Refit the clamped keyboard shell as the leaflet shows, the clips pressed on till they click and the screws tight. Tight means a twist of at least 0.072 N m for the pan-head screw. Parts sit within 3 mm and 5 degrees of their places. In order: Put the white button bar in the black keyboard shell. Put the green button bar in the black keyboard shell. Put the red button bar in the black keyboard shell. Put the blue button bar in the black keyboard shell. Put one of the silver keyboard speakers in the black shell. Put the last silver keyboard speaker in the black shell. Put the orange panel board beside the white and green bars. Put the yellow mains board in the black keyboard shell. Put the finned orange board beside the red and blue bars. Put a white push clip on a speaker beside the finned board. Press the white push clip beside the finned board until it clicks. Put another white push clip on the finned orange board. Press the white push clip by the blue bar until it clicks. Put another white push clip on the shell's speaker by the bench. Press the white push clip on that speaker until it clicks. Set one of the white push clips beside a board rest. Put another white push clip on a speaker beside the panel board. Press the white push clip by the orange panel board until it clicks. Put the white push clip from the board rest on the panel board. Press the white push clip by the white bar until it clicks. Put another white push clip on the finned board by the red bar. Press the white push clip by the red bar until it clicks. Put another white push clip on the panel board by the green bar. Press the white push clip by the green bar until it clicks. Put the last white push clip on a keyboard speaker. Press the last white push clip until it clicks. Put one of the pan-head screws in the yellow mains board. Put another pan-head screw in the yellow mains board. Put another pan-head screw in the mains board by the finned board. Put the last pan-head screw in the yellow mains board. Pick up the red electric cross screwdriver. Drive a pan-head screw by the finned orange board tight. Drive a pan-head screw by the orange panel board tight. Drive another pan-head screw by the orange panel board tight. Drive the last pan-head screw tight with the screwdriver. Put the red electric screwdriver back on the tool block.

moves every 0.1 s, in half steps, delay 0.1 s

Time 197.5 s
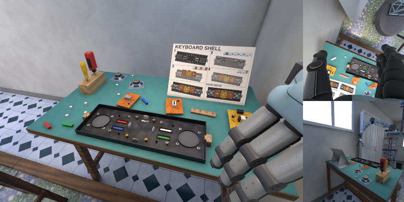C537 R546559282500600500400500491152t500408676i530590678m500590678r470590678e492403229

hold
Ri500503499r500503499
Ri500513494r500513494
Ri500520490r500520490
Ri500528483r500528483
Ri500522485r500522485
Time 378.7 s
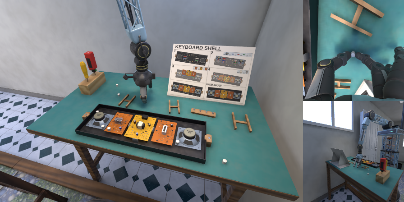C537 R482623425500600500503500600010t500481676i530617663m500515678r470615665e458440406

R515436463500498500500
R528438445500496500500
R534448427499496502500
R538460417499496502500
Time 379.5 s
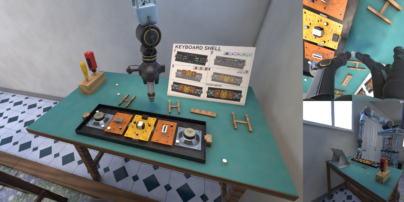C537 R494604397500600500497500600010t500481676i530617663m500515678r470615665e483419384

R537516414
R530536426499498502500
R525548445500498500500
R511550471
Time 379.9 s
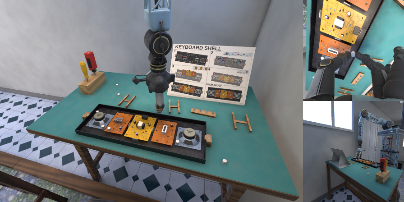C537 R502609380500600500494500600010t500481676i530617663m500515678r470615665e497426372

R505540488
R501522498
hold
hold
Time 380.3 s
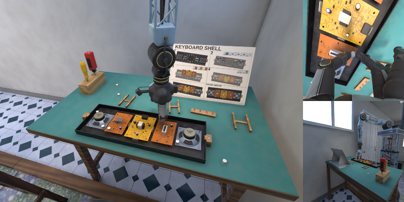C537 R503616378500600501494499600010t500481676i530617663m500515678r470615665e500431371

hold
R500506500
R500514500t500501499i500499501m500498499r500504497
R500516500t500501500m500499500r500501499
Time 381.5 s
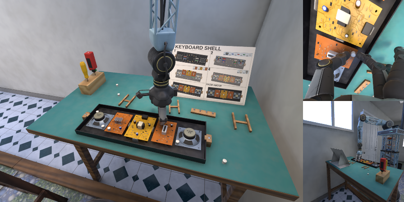C537 R503619378500600501494499600018t500478676i530619661m500519679r470617664e500434371

R500486500i500504496r500507494
R499484504i500502498r500504496
R498488512i500503497r500502498
R498490522i500503497r500504496
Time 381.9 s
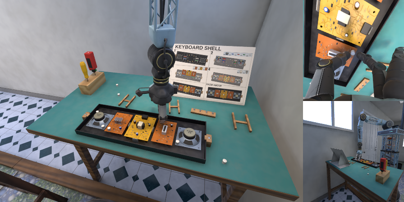C537 R503616379500600501494499600017t500479676i530621661m500519679r470620661e499432372

R497494526
R496500523i500503497
R498506514498500499500i500503497
R501514506i500503497
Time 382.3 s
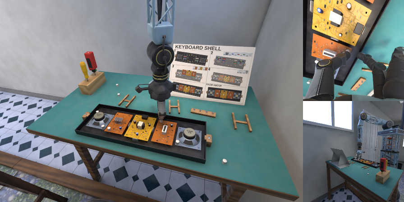C537 R502616383500600500494500600017t500479676i530619662m500519679r470621660e495432376

R500520500
R501526496i500503497
R500530497t500498501i500503497
R500528500
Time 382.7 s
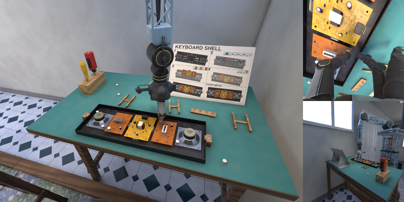C537 R503617382501600498494502600014t500482674i530617664m500519679r470621660e494433378

Rt500495503
Rt500494504
Ri500506495
R500522503t500493505
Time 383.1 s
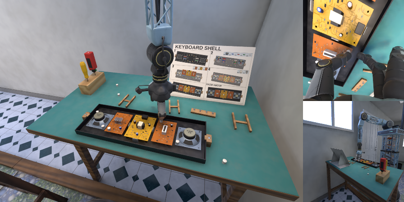C537 R503617382501600498494502600014t500482673i530616665m500519679r470621660e493433379

R499506504t500492505
R499486507t500489505i500505496m500502499
R490462515t500488504i500505496m500504499
R477442528t500495501i500505496
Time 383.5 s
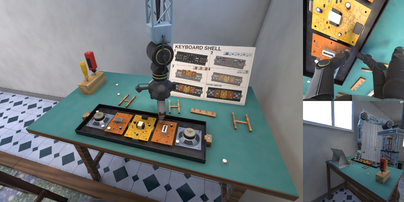C537 R502613384501600499494501600025t500473678i530620661m500521678r470621660e493429378

R461446551502498501500t500501498i500504496
R448462569t500504497
R441474578500496500500t500503498
R436482580500496500500
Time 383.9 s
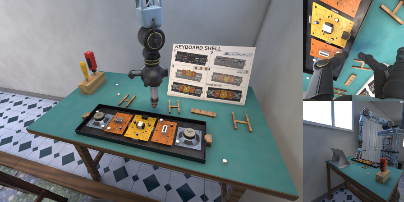C537 R491604398500600500492500600026t500474676i530624657m500523678r470621660e480420387

R436488580500494500500e407492566
R435494581500494500500e406502563
R437500583500494500500
R438502581500494500500
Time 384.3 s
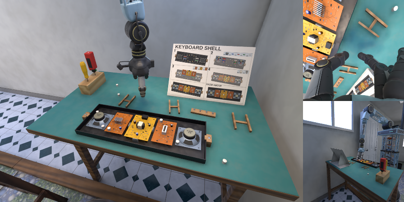C537 R477603415500600500488500599026t500474676i530624657m500523678r470621660e460420400

R436502580500494500500
R435502581500494500500
R435506581500494500500
R436508580500494500500e405524536
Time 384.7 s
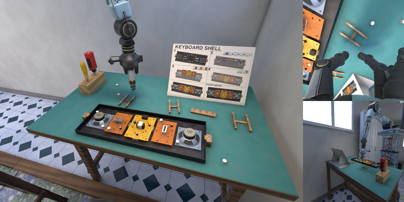C537 R463603433500600500484500599026t500474676i530624657m500523678r470621660e440423410

R436508580501494498500e406526531
R435508581501494498500e413528527
R436514580500494500500e420534522
R439518580e425540518
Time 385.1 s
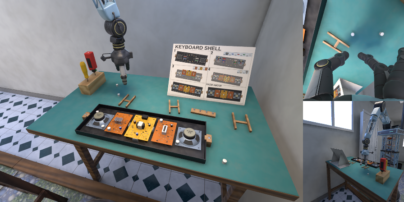C537 R449606450500600499479501598026t500474676i530624657m500523678r470621660e420430416

R438522578503496500500e429546517
R439528577503496500500
R445540566
R457548555500498500500
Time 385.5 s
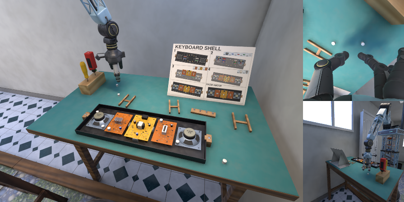C537 R436612467500600499477501597026t500474676i530624657m500523678r470621660e405442419

R475548534
R489540514
R497522503
R503506500503500500500
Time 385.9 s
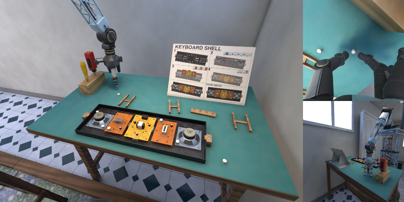C537 R432620471500600499477501597026t500474676i530624657m500523678r470621660e402452420

R503500500
hold
R498502499
R500510497
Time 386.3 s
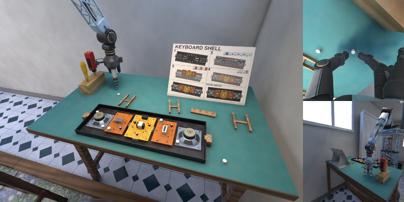C537 R432621471500600500477500597026t500474676i530624657m500523678r470621660e403452420

R501520498502500501500
R501522498
R501520498t500502500m500499500r500504496
R500512500t500505500m500496500
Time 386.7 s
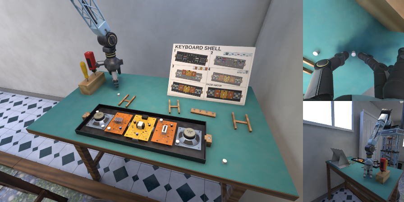C537 R433625471500600500477500597025t500475676i530624657m500523678r470621660e404456420

Rt500505500
Rt500505500m500496500r500504496
Rt500505500m500496500
Rt500505500m500496500
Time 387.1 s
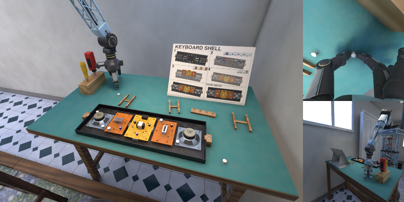C537 R433626471500600500477500597015t500480676i530624657m500519678r470620661e405456420

R500500500t500505500m500496500
Rt500505500m500496500
Rt500502499i500498502m500497499r500504497
Ri500495504r500502498
Ri500494505r500501499
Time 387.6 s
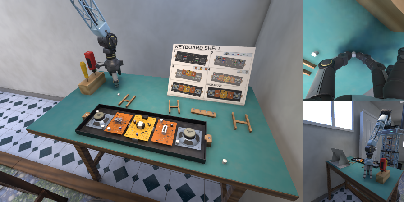C537 R433625471500600500477500597010t500483676i530624658m500517678r470621660e405456420

R500498500i500494505r500499501
R501482498r500496503
R501460496
R508444481i500498501m500498499r500498501e497440497
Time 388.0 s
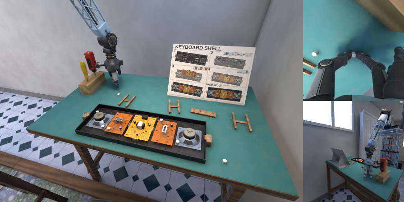C537 R433623471500600500477500597011t500483676i530617663m500517678r470619662e405452420

R515438460r500498502e507428495
R524444437
R531452422
R534464412r500502498
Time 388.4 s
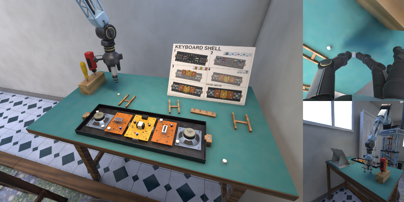C537 R437611461500600501477499597011t500483676i530615664m500517678r470617664e411435418

R534472409
R535478407
R537482406
R535486404
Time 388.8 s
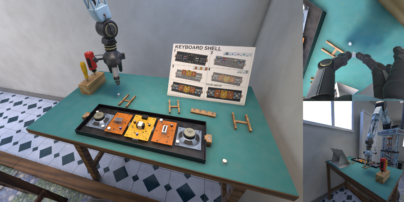C537 R444604441500600501477499597011t500483676i530615664m500517678r470615665e427423413

R535488404
R535492404
R537494406
R536498403
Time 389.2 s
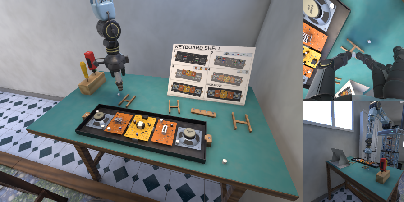C537 R452602420500600501477499597011t500483676i530615664m500517678r470615665e448418405

R535504404
R534514406
R533526410
R528540422e586544459
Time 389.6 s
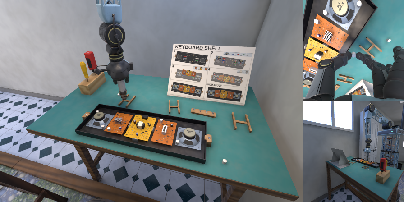C537 R459604400500600501477499597011t500483676i530615664m500517678r470615665e469420395

R522548443e571552468
R512548466e541554485
R505542488e517546498
R501524498e506524502
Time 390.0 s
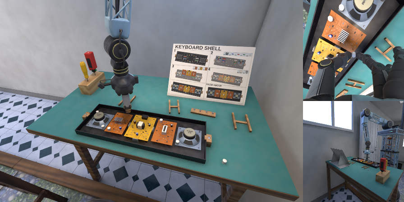C537 R463614389500600501476499597011t500483676i530615664m500517678r470615665e480431391

Re503508500
hold
hold
hold
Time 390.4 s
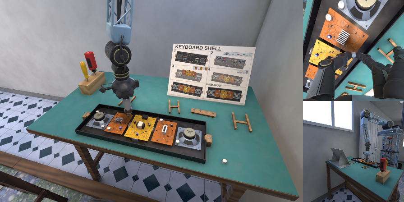C537 R464616389500600501477499597011t500483676i530615664m500517678r470615665e480432391

hold
R498506499
R498514499t500501499r500503497
R498516499t500501500m500499500r500501499
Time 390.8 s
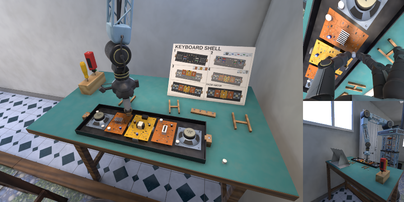C537 R463617389500600501477499597011t500483676i530615664m500517678r470615665e480433391

R500514500t500499500m500501500r500501500
R500508500
R500504500t500499500m500501500
Rt500498500m500501500r500501500
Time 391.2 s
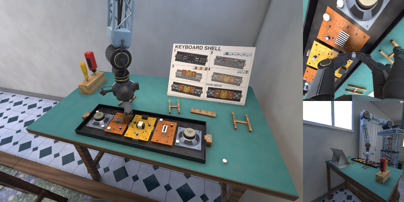C537 R463619389500600501477499597013t500482676i530615664m500518678r470614666e481436391

Rm500502500r500498502
Rt500497500i500502499m500501500r500501499
R500498500i500505496r500505495
R500492500i500507495r500509493
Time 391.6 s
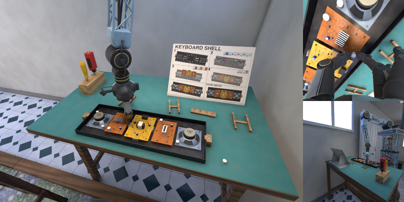C537 R463619389500600501477499597016t500480676i530617663m500519678r470614666e481436391

R500486500i500506495r500508493
R499484507i500504497r500505496
R498486514i500502498r500503497
R495490522
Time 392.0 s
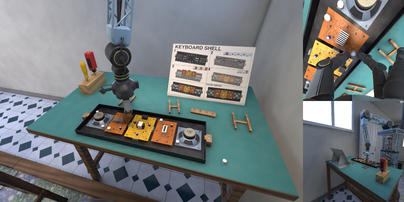C537 R463617390500600501477499597017t500478676i530624658m500519678r470623658e479432392

R494494526498500499500
R495500522
R497506513
R500514503
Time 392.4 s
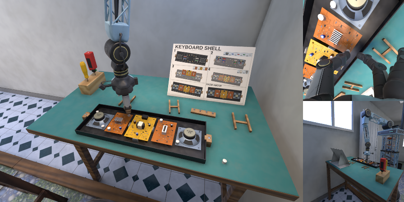C537 R462616395500600500477500597017t500478676i530624657m500519678r470624657e474432396

R501520498
R501526498
R501528498
R502528501t500496503
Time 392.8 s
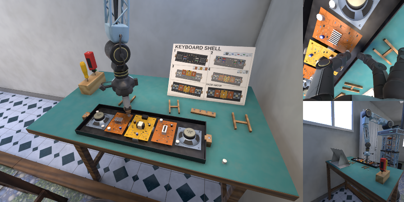C537 R462617394501600499477501597014t500482673i530624657m500519678r470624657e472433397

R500526503
Rt500494505
Rt500493505
R500522503t500492505
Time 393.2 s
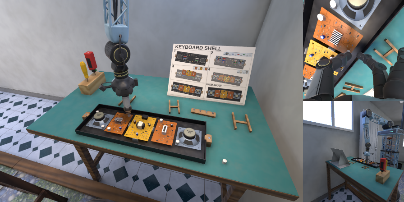C537 R462617394501600498477502597014t500482673i530624657m500519678r470624657e471433398

R499508504t500491506e532508480
R499488507t500488505m500502500
R496464515t500488504m500504500
R487444528t500494501
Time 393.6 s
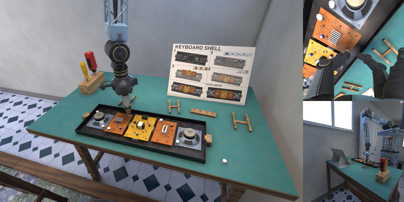C537 R462615395501600499477501597023t500474678i530624657m500520678r470624657e471429396

R473444551t500501498
R467458574t500504497
R461476587
R459490590
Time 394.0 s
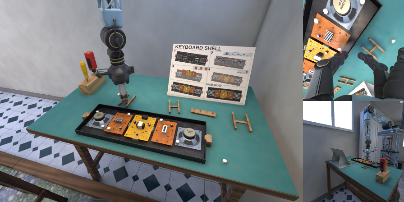C537 R456604408500600500477500597026t500473677i530624657m500523678r470624657e455419403

R459502590
R459512590
R460522589
R462532583
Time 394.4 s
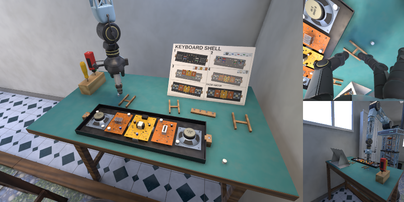C537 R447606427500600500477500597025t500474676i530624657m500523678r470624657e433423412

R468548570
R475556555e452566523
R486552533e477558515
R495542512e499542507
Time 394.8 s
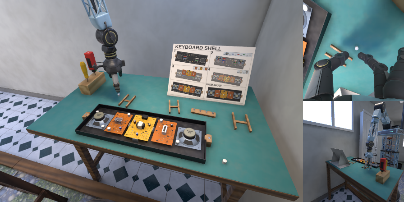C537 R441616441500600499477501597025t500474676i530624657m500523678r470624657e421437417

R499524502e509522502
Re508506499
hold
hold
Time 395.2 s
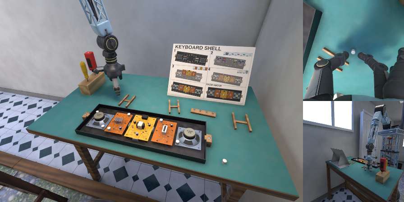C537 R440620442500600500477500597025t500474676i530624657m500523678r470624657e422440417

R501510498
R501520496
R500524497
R500520500502500501500t500502500m500498500
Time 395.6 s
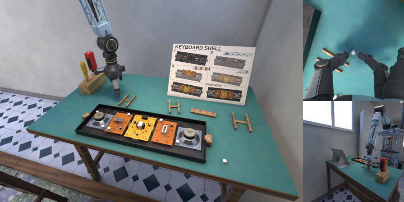C537 R440623442500600500477500597025t500474676i530624657m500523678r470624657e422443418

R500512500t500505500m500495500
Rm500495500
R500500500t500505500m500495500
Rt500505500m500495500
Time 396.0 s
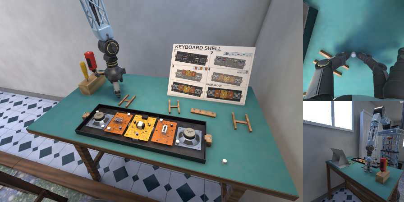C537 R440625442500600500477500597017t500478676i530624657m500519678r470624657e424444418

Rt500505500m500495500
Rt500505500m500495500
Rt500501500m500497499r500500501
Rt500501499i500496503m500496498r500497503
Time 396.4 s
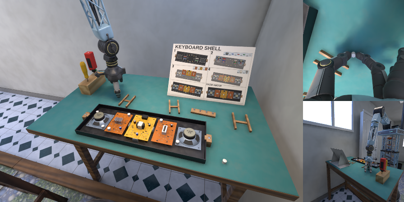C537 R440625442500600500477500597010t500482676i530624657m500516679r470624657e424444418

Ri500494505r500495505
Rm500497499r500494505
R500498500i500496503m500498499
R501480498i500496503r500498501
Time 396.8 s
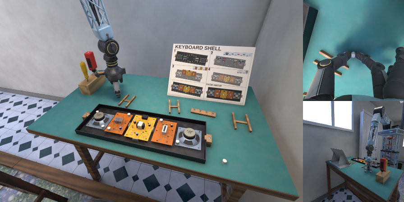C537 R440625442500600500477500597011t500481676i530619661m500515678r470619662e424444418

R504460495r500497502
R515446479
R527444458500502500500
R545450439500506500500
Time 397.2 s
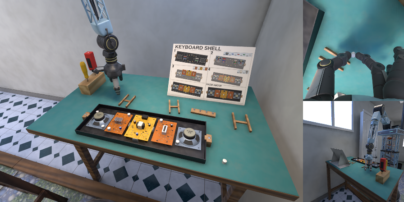C537 R442616439500600501477499597011t500481676i530616664m500515678r470616664e429433415

R554458425499510502500
R556466419499514502500
R558474418497516500500
R560480415497514500500
